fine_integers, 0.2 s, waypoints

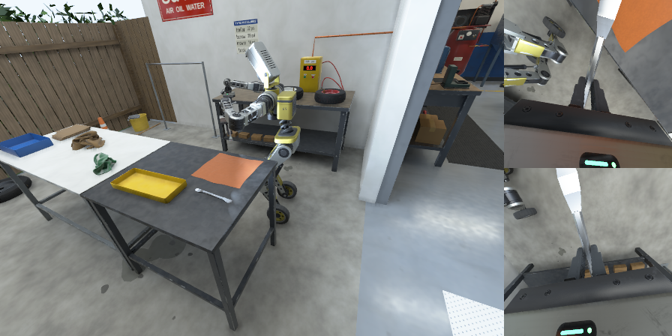R 570 -345 123, 0 0 -100, 100 -6 0, 12. L 272 288 123, 0 0 -100, 88 48 0, 12. Base. Camera -394 1515 701, 33 -77 -54, -94 -35 -7
56965,-34452,12275,-22820,-21586,9,1230,27239,28789,12253,15979,27029,-1,1230,0,0,0

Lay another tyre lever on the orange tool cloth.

56917,-34472,12360,-22837,-21596,-16,0,27209,28787,12309,15987,27035,5,1,3286,124,1093
